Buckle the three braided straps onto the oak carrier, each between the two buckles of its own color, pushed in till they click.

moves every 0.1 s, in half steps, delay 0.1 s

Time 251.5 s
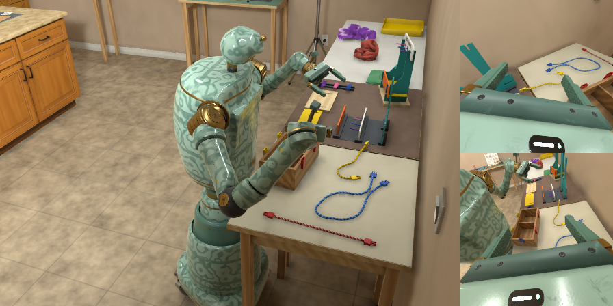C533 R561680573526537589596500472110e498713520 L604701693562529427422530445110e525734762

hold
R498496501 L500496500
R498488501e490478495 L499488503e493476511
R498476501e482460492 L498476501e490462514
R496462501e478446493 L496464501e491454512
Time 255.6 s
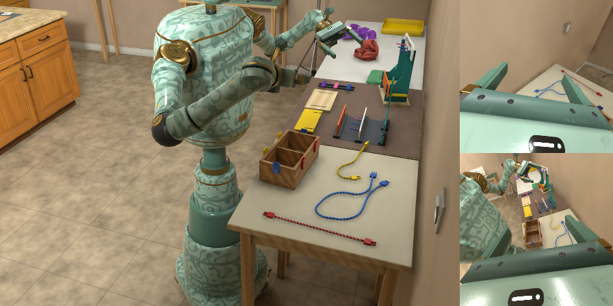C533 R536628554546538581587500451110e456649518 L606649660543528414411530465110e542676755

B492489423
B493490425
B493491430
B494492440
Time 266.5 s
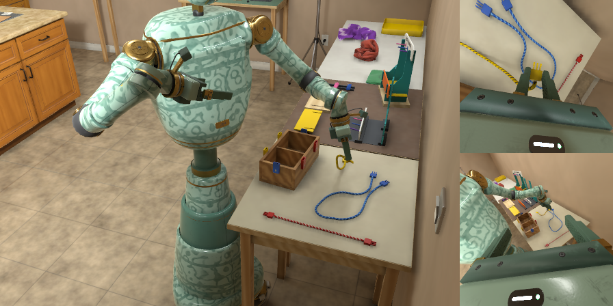C533 R489628536571537559564500423110e398649534 L600726597521594474487477404024e576687681

L452460457489526531500e506494468
L449462456489526531500
L447464457489526528500
L443464458489528528500
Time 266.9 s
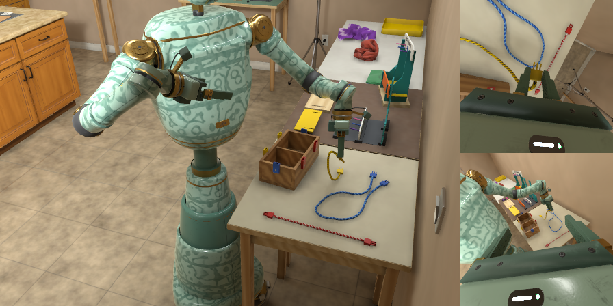C533 R489628536571537559564500423110e398649534 L590718588495594465476465409024e577686675

L440466457491528527500
L437466457493530526500
L432464455493530526500e495496444
L427464456494532525500e492496441
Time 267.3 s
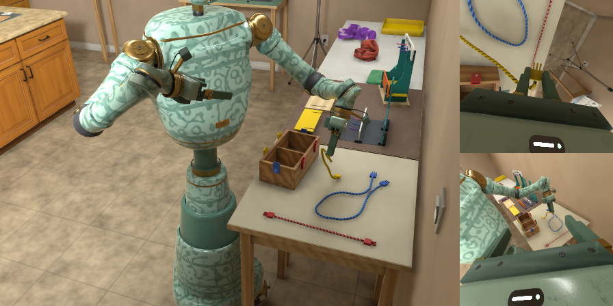C533 R489628536571538559564500423110e398649534 L577711579470588463466454418024e578684667

L420464456496532524500e490490435
L412464454499534522500e489484429
L403464455503534520500e484480422
L397466456508532516500e480476418
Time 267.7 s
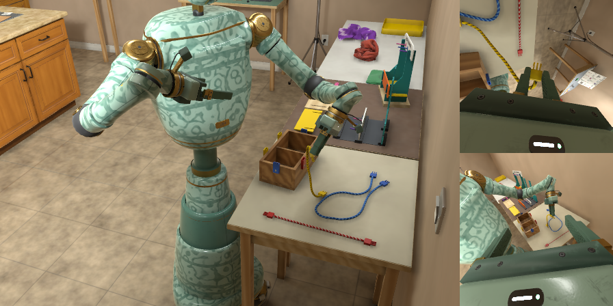C533 R489628536571538559564500423110e398649534 L561704570448580470457446428024e576682653

L396468459513528513500e474472417
L395474464518522510500
L391476469523520507500
L390480475527514505500
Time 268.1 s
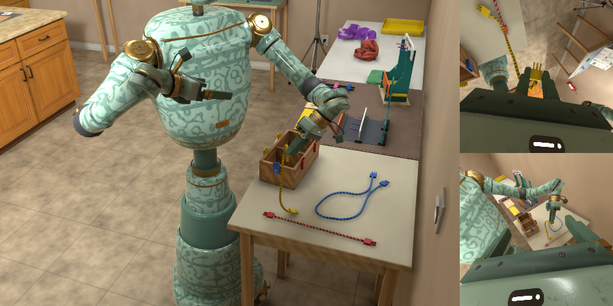C533 R489628536571537559564500423110e398649534 L540698561436576489448447433024e571676636

L394484481529510501500
L412490491528504499500
L438494499521500499500
L468498501512498500500
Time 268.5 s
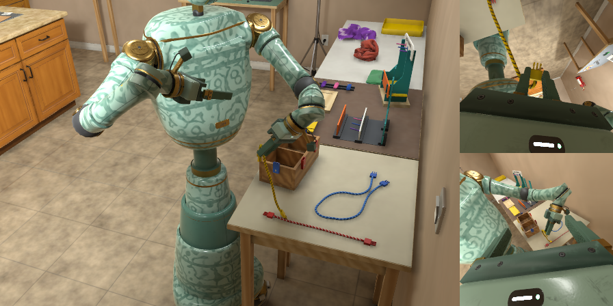C533 R489628536571537559564500423110e398649534 L519695557435575510443460428024e563669621

L489498502
hold
hold
hold
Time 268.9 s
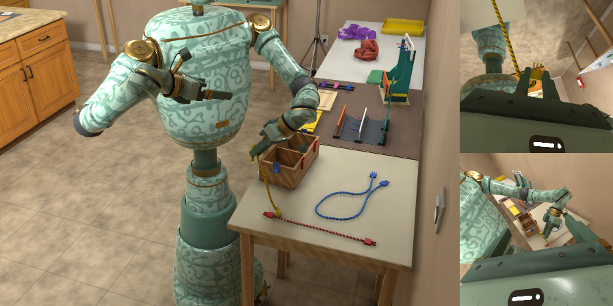C533 R489628536571537559564500423110e398649534 L514694557435575513444464425024e561668619

hold
hold
hold
hold
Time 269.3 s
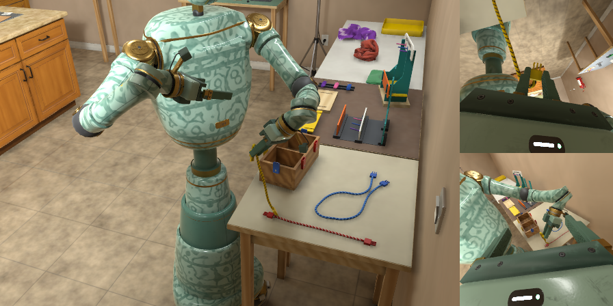C533 R489628536571537559564500423110e398649534 L515694557435575513444464425024e561668619

hold
hold
hold
hold
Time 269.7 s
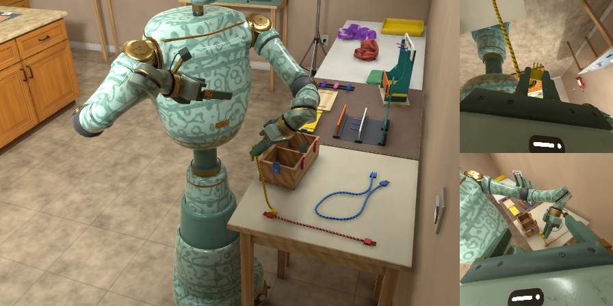C533 R489628536571537559564500423110e398649534 L515694557435575513444464425024e561668619

hold
hold
hold
hold
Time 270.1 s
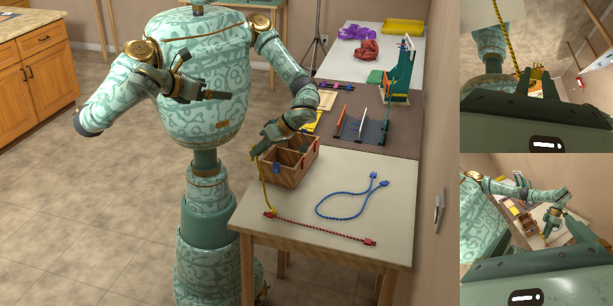C533 R489628536571537559564500423110e398649534 L515694557435575513444464425024e561668619

hold
hold
hold
L474500507
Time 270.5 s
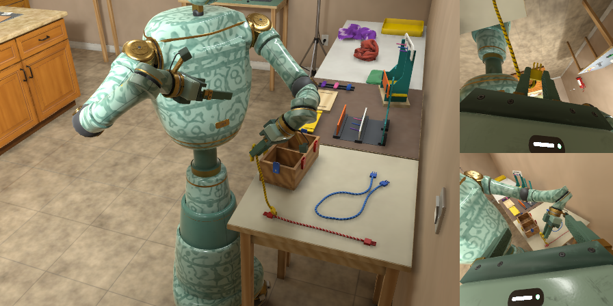C533 R489628536571537559564500423110e398649534 L515694557435575513444464425024e561668619

L446504515502500499500
L422510530506498499500
L416516543511496498500
L423526562515496498500e485540521
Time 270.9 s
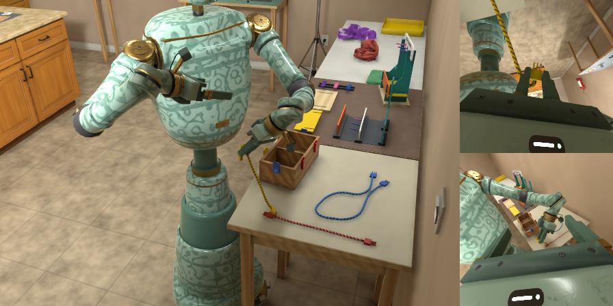C533 R489628536571537559564500423110e398649534 L503696561435575515444467424024e559671620

L442534577518496498500
L472542591522494498500
L499544597522494498500
L523542597521494496500
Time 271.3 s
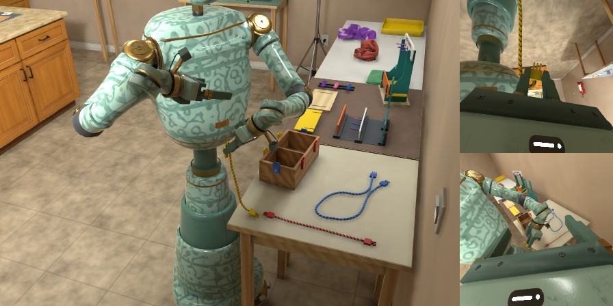C533 R489628536571537559564500423110e398649534 L493703577436574522447478418024e558679626

L534538596521494496500
L545536594520496497500
L553534592515496498500e545514583
L558532589513498499500e541510585
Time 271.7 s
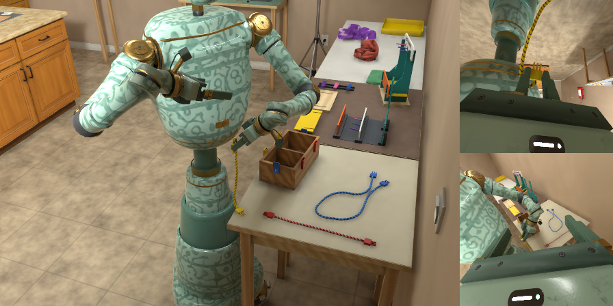C533 R489628536571537559564500423110e398649534 L500711597437572528450491414024e568684641

L561530589513498499500e541502588
L563528586511498498500e539494589
L566528586e535490594
L565528585504500500500e529486595
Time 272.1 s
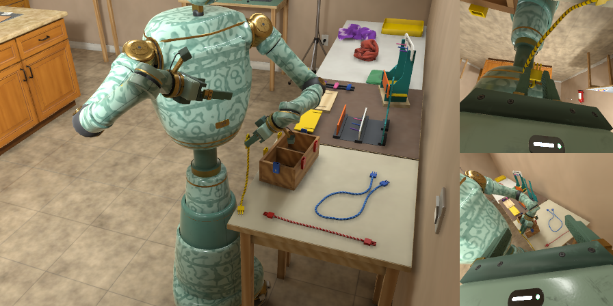C533 R489628536571537559564500423110e398649534 L513717614437571532452497412024e576685660

L566530583
L565534582
L561536578
L545536561
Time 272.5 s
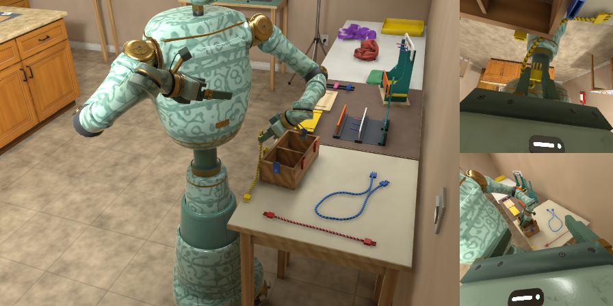C533 R489628536571537559564500423110e398649534 L526724631437570533452498412024e581681680

L527530540
L513520520
hold
hold
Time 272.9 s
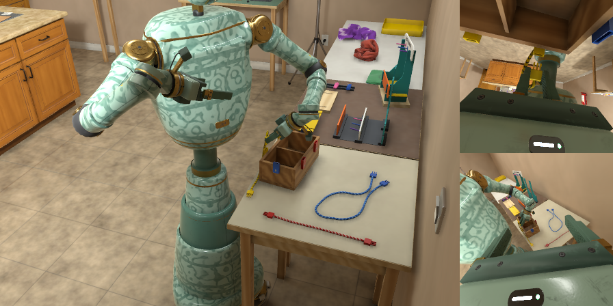C533 R489628536571537559564500423110e398649534 L531729639437570533452499412024e582679690

L500498500499500498500
hold
hold
hold
